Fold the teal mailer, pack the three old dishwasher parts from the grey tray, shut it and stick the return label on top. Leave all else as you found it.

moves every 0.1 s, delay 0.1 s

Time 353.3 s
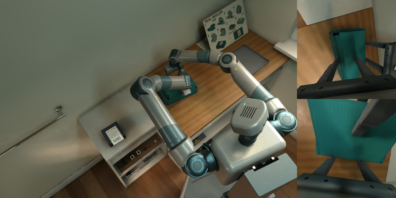C556 R516850525495599511408500460090e593762479 L528840491495589546464456582070e473733420

L503516494e501511506
L502516496e501512506
L502516497e501512506
L501515498
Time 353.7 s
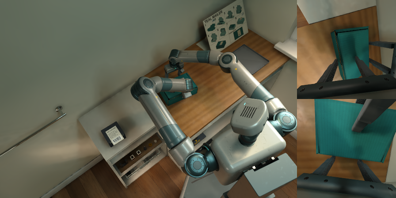C556 R516850525495599511408500460090e593762479 L528845490495589546464456582070e473736422

L501513498
L501509499e496516503
L501506498
L501504498
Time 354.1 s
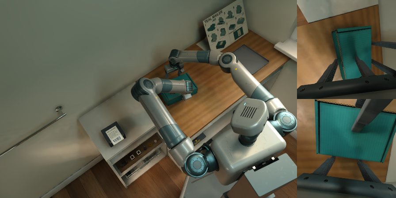C556 R516849525495599511408500460090e593762479 L528848490494588546464455582071e473739422

L501492498499500499500e493505497
R501497500 L500478495499499498500
R500484502 L493464486501494494500
R499467503 L484456475504487489500
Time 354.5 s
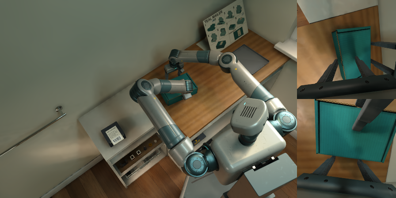C556 R516849526495599511408500460090e593762479 L528845489495589546463456582070e471740421

R499452502 L469464457508476481500
R500445498 L457475444511467474500e425519430
R506446489 L449485437512462469500e418537415
R513451480499500500500 L447489434513460467500e422547404
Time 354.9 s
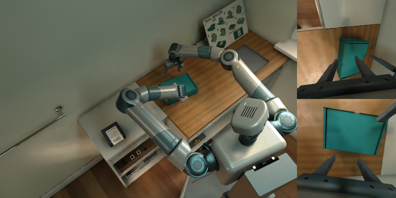C556 R515833526495599512408500460090e594753478 L516833474501584554429463560070e447741400

R519462474 L448490437512461466500e431551395
R522474472498500499500 L449491440510463466500e443551387
R521484474 L450492444509465465500e456548380
R515491482 L450493448508468464500e470544373
